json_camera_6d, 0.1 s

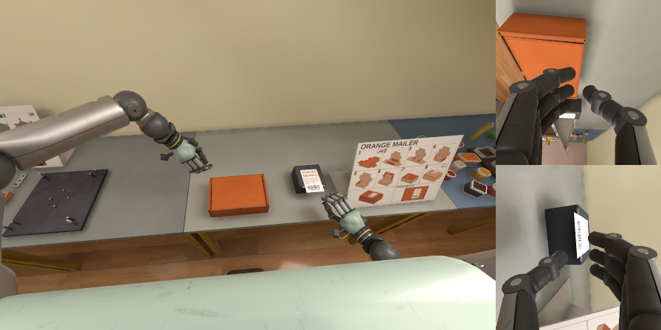R 318 145 719, -45 -58 68, -2 -76 -65, 26, tips 0 -22 145, 23 20 146, 0 21 147, -23 21 146. L -169 -3 701, 44 48 76, -10 -81 58, 10, tips 0 15 145, 23 -13 147, 0 -13 147, -23 -13 146. Base. Head -5 54. Camera 761, 0 -58 -81
{"right": {"position": [0.318, 0.145, 0.719], "rotation": [-0.893, 0.309, -0.326, -0.024, -0.757, -0.653], "gripper": 0.026, "thumb": [0.000, -0.022, 0.145], "index": [0.023, 0.020, 0.146], "middle": [0.000, 0.021, 0.147], "ring": [-0.023, 0.021, 0.146]}, "left": {"position": [-0.169, -0.003, 0.701], "rotation": [-0.892, 0.326, 0.312, -0.095, -0.812, 0.575], "gripper": 0.010, "thumb": [0.000, 0.015, 0.145], "index": [0.023, -0.013, 0.147], "middle": [0.000, -0.013, 0.147], "ring": [-0.023, -0.013, 0.146]}, "base": [0.000, 0.000, 0.000], "head": [-0.080, 0.948]}

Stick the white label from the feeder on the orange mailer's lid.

{"right": {"position": [0.315, 0.141, 0.724], "rotation": [-0.895, 0.306, -0.324, -0.023, -0.757, -0.653], "gripper": 0.026, "thumb": [0.000, -0.022, 0.145], "index": [0.023, 0.021, 0.147], "middle": [0.000, 0.021, 0.147], "ring": [-0.023, 0.021, 0.146]}, "left": {"position": [-0.169, -0.003, 0.701], "rotation": [-0.892, 0.327, 0.313, -0.095, -0.812, 0.575], "gripper": 0.010, "thumb": [0.000, 0.015, 0.145], "index": [0.023, -0.013, 0.147], "middle": [0.000, -0.013, 0.146], "ring": [-0.023, -0.013, 0.147]}, "base": [0.000, 0.000, 0.000], "head": [-0.081, 0.948]}
